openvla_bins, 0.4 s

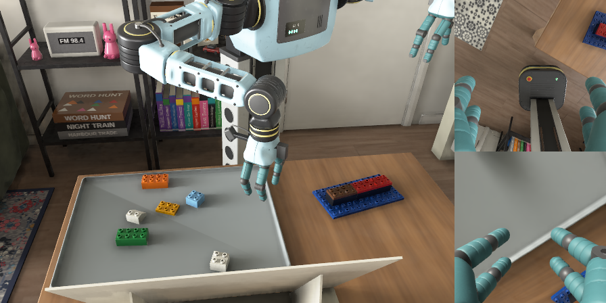R 78 74 907, 2 81 58, 50 -51 70, 43, tips 19 -29 131, 19 30 131, -19 31 131, -19 -30 131. L 504 -248 973, 1 81 58, -82 34 -46, 112, tips 19 66 131, 19 -66 131, -19 -66 131, -19 66 131. Base. Camera 655, -1 -81 -58

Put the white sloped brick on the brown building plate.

70 129 123 129 185 166 83 128 128 128 128 126 127 128 127 128 128 128 128 128 128 128 128 128 128 255 128 128 128 128 128 128 128 128 128 128 128 128 128 128 128
